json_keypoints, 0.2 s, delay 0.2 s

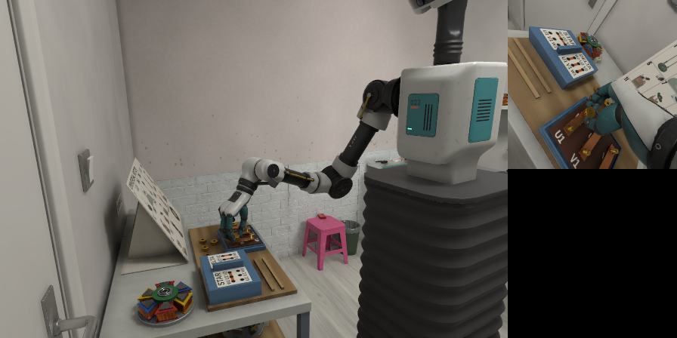R 477 -314 62, 0 1 -100, 96 28 0, 18, tips 14 31 124, 24 64 125, 6 64 125, -9 41 58, -21 41 52. Base. Camera 832 555 493, -43 -88 -23, -90 44 -3
{"arm": {"points": [476.7, -315.0, 181.6, 458.9, -319.6, 61.5, 495.2, -308.9, 61.7], "thumb": [14.2, 31.2, 123.9], "index": [23.7, 64.1, 125.4], "middle": [6.5, 64.0, 125.2], "ring": [-9.5, 40.8, 57.5], "little": [-21.3, 40.6, 52.3]}, "base": [0.0, 0.0, 0.000]}

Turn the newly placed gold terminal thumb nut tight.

{"arm": {"points": [477.3, -314.2, 181.8, 468.2, -306.9, 61.8, 486.7, -320.5, 61.8], "thumb": [16.3, 41.2, 120.8], "index": [23.0, 60.1, 124.3], "middle": [6.3, 59.5, 123.6], "ring": [-10.5, 41.7, 56.8], "little": [-21.2, 41.1, 51.2]}, "base": [0.0, 0.2, 0.000]}
